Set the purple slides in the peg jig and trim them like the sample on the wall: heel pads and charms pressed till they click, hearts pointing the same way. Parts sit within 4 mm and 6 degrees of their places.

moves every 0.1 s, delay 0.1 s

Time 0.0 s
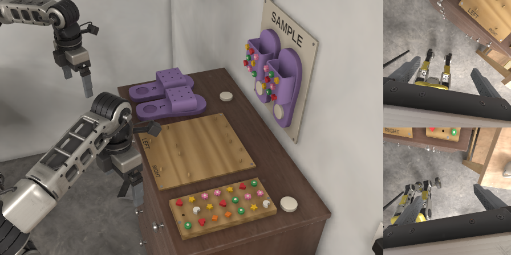C540 R462680406500600500565500424110e422643349 L419672493500600500565500424110e354630522

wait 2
R500502498501501500500
R501505495501503500500
R502509493502506501500
R503512493503507501500
R503515493503508501500e502521491
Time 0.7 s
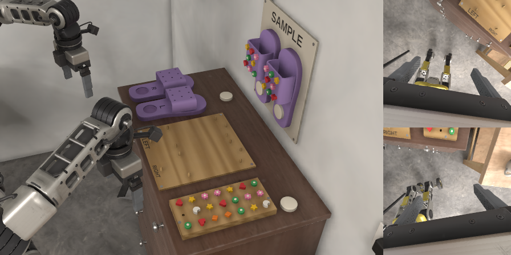C540 R462682404500600502561502421110e422647347 L419672493500600500565500424110e354630522

R502518494503509502500e504525491
R502520498504509503500e506528493
R502522503504508502500e508529496
R502523508503507502500e511531499
R501522513502505502500e515531504
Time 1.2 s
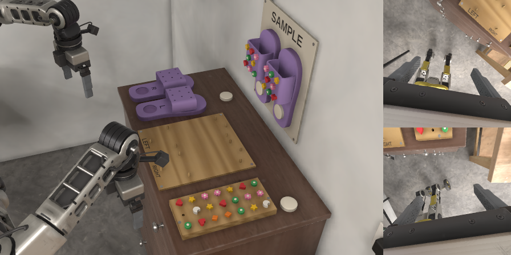C540 R464693403497600509548510413110e425661343 L420672493500600500565500424110e354630522

R501520518502504501500e516528507
R500517522501503500500e518524511
R500514525
R499510526500501499500e518518516
R499507525500501498500e515510515 Le500498500
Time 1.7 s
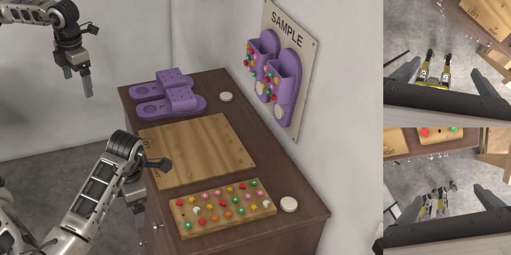C540 R464703413496599512541513410110e434676348 L419672493500600500565500424110e354630522

R499504523500500497500e514507515
R499501520500499496500e513505514
R499501516499499497500e510502510
R499500511499500498500e507500508
R499500506
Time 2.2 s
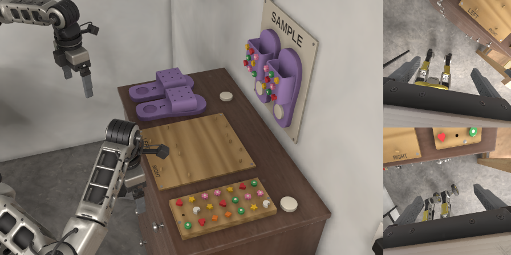C540 R463705425501599512542510410110e441680356 L420672493500600500565500424110e354630522

hold
hold
R500500500
B506500495
B518500486
B531499476
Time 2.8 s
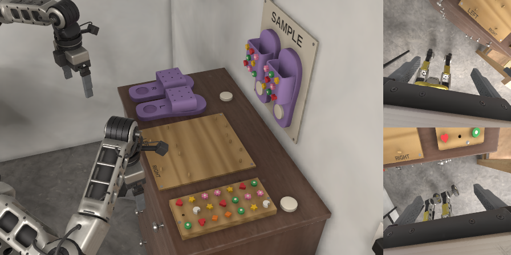C540 R463705426502599511541509409110e443680358 L420672493500600500565500424110e356630522

R502502501500500500500 B543499467
L502501500 B552498459
R501500500 B558498454
B560497453
B559497454
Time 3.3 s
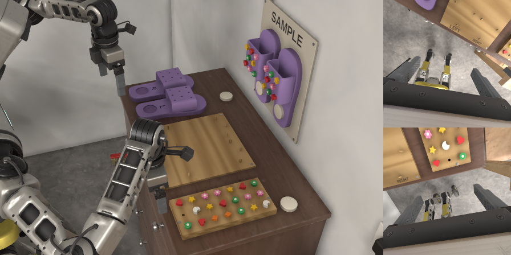C540 R481705424504599511529509405110e451680359 L447672496500600500554500416110e387630533

R500500499 B555498456
B549498461
B539499469
B527499478
R498499500 B514500488
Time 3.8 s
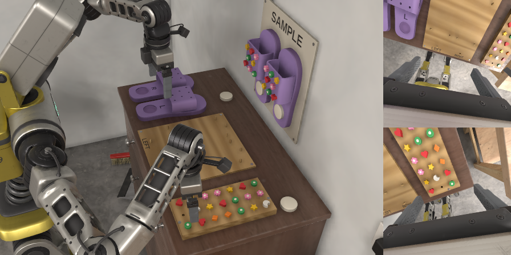C540 R501705419505599510513510401110e460680359 L479672495500600500540500408110e425630541

R498499501 L498499500
R499499501
hold
L500500500
hold
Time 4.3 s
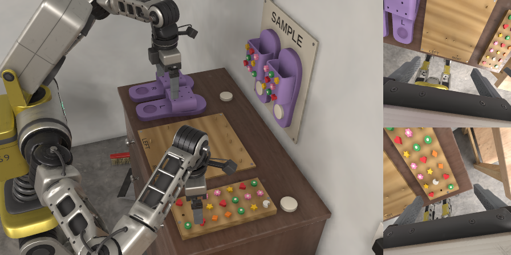C540 R503705418506599510511509401110e462680359 L482672494500600500538500407110e429630542

hold
hold
R503491503497501502460 L498508507500500500494
R506482506494502504460e525497518 L495517516
R506480508494501504460e520485517 L493525524500501500500e497502514
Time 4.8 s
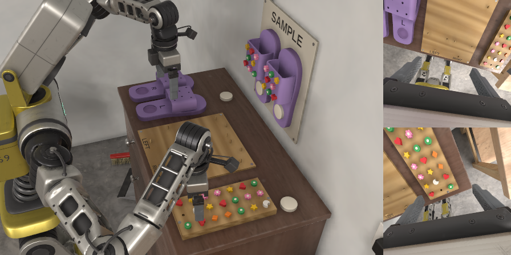C540 R504702418504600507510507401089e464680360 L482674496500600500538500407104e429630544

R504482506494501503460e512476511 L491529527e492509530
R502488502496501502460e506481507 L489531529e493514537
R502495502e502491502 L490535533499501500500e490514535
L490537534
L489537534500501500500
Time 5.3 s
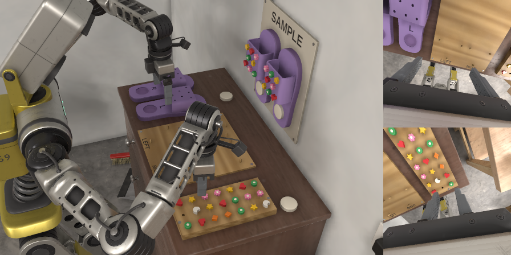C540 R506696421499600500509500400030e471672366 L476692513500600500536499407104e424636560

L488537535501501500500
L488537535
L489537534500501500500
L490537534500502500500e483518523
L489536534e483516520
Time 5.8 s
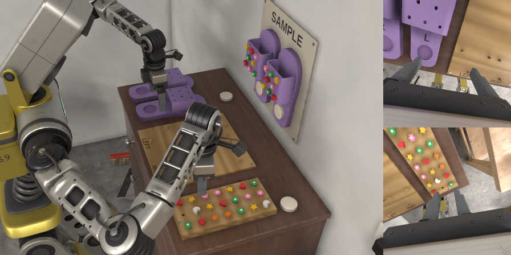C540 R506696421500600500509500400030e471672366 L470713532500600500534500406104e416646577

L489534532e484517518
L492527526500501500500e487516514
L494520518e491511509
L497511510
L499504504
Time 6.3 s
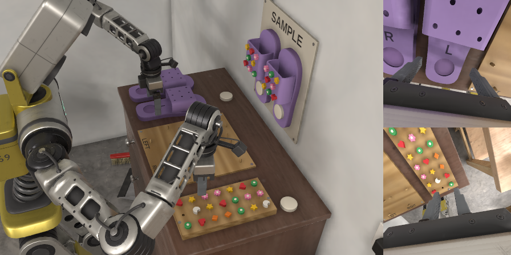C540 R506696421500600500509500400030e470672366 L465728546500600500533500405104e408655586

hold
hold
L509505503
L517510505
L515514505500501501500
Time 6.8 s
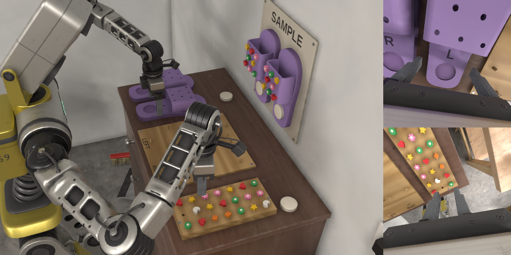C540 R506696421500600500509500400030e470672366 L468730547500600500533500406104e408656586

L509515503
L504510502
hold
hold
L500500500500500500460
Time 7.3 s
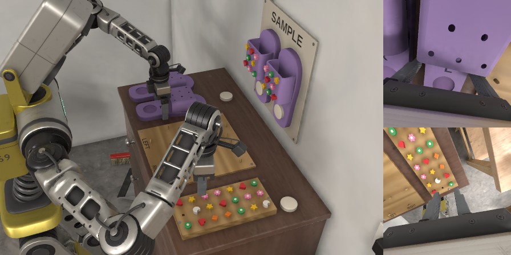C540 R506696421500600500509500400030e470672366 L471735549500600500532500405104e412659584

L500500500500500500460
L500500500500500500460
L500500500500500500490
L500498499500500500490
L500488498500500500490
L502477495
L510477480501499499500
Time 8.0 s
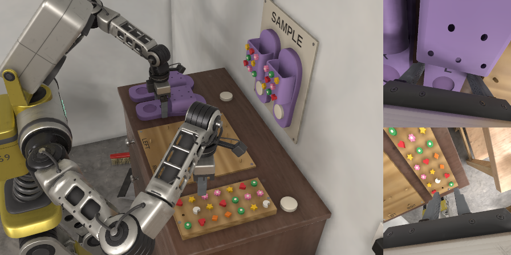C540 R506696421500600500509500400030e470672366 L471733548499600500532500405087e412658584

L517484463e526487477
L521491453500499500500e533490470
L522497450500498500500e534496468
L521500451e533499466
L520500454499499499500e529500466
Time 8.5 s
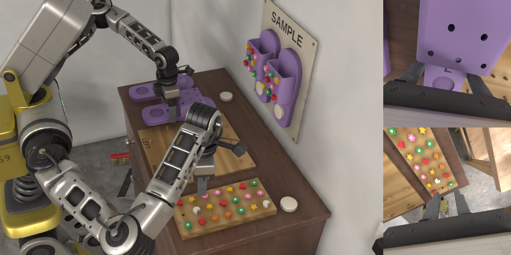C540 R506696421500600500509500400030e471672366 L480725529499600501534501406087e426653572

L516501464
L511502476500499499500
L506501488
hold
hold
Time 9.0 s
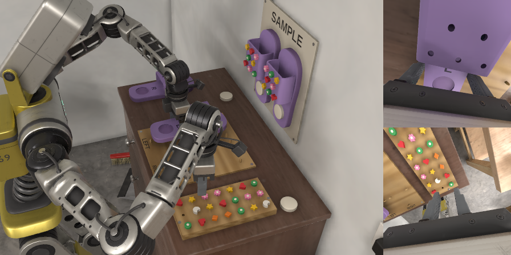C540 R506696421500600500509500400030e471672366 L488726512500600500536501407087e436654559

hold
hold
hold
hold
L499506500500502500500
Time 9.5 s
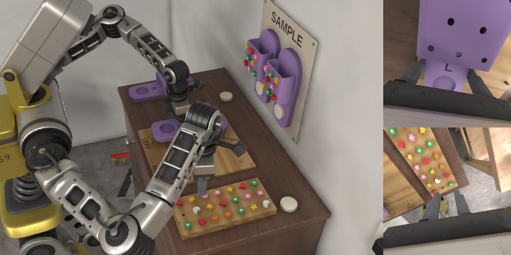C540 R506696421500600500509500400030e471672366 L488726512500600500536500407087e436654559

L499513500500503500500
L499515500
L499512500
L499507500500501500500
hold
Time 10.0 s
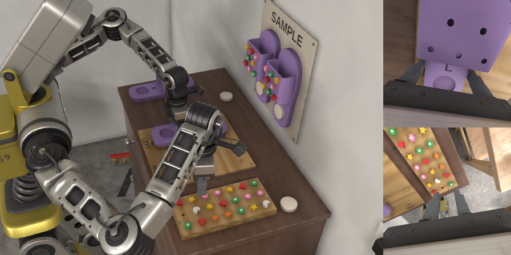C540 R506696421500600500509500400030e471672366 L488732512501600500533500406087e437657559

hold
hold
L500501500500500501513
hold
hold
hold
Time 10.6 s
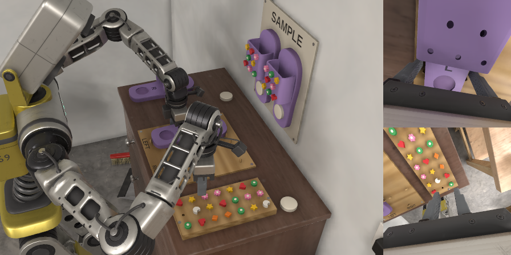C540 R506696421500600500509500400030e470672366 L488733512500600501533500406100e437657559

L500494500
L500483500
L496478508500500500504
L488482524
L482490536
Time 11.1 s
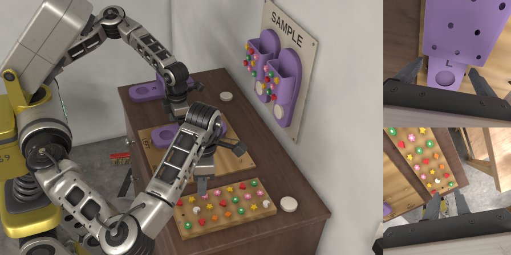C540 R506696421500600500509500400030e470672366 L487727513500600501533501406100e436655561

L478498543e470495533
L477502546e467498533
L477504546500501500500e465502532
L477504546e465505529
L477504545e464506526
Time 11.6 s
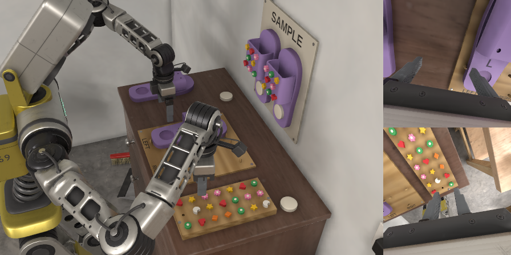C540 R506696421500600500509500400030e470672366 L475725536500600500532500405104e418653578

L477504546e463507523
L477504546e462509521
L477504545e463510518
L478504543500501501500e465509514
L482503536
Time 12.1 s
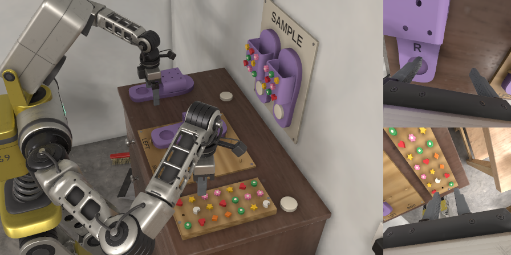C540 R506696421500600500509500400030e470672366 L462727562500600500532500405104e397658591

L487502527
L492501516
L497500506
L500500501
hold
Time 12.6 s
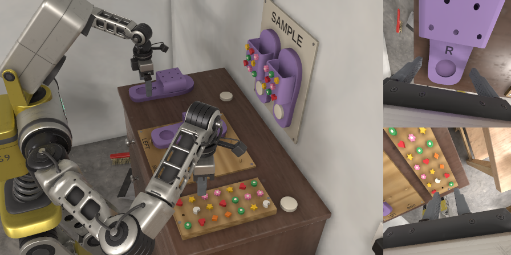C540 R506696421500600500509500400030e470672366 L455728574500600500531500405104e387661594

hold
L509505502500499500500
L517511505500498499500
L515515505500498500500
L509515503500498500500
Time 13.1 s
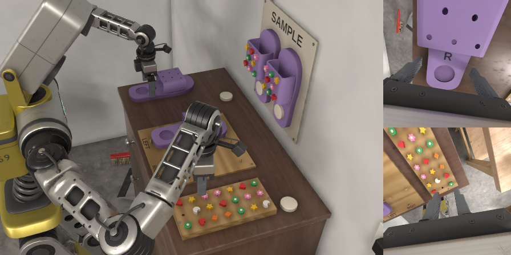C540 R506696421500600500509500400030e471672366 L459731575500600500532500405104e391661593

L505509502
L502503500
L500500500
L500500500500500500460
L500500500500500500460
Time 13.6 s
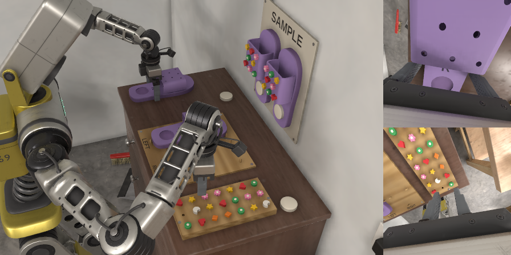C540 R506696421500600500509500400030e471672366 L462735576500600500534500406104e394663593

L500500500500500500460
L500500500500500500490
L500498500500500500490
L500490499500500500490
L501480496
L507475483e506486495
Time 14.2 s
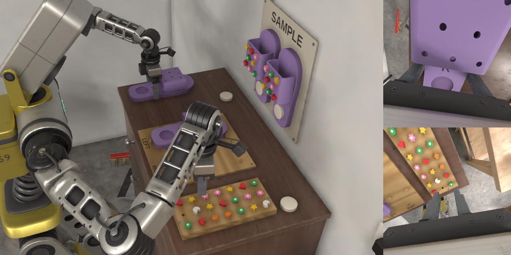C540 R506696421500600500509500400030e471672366 L462733576500600500534500406087e393662593

L512476469e516483491
L515479460501501500500e524483487
L516482456
L517484455
L517485455
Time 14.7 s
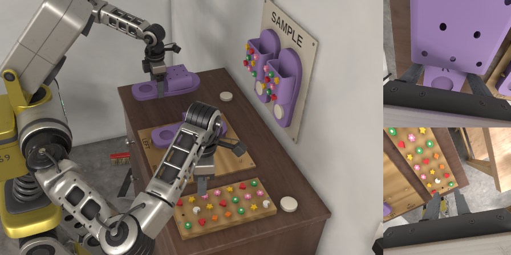C540 R506696421500600500509500400030e471672366 L468721559500600501533501406087e403654587

L517485455499501500500
L517486455e528488476
L517491455e528489473
L518495454e529493471
L518498453500501499500e529497470
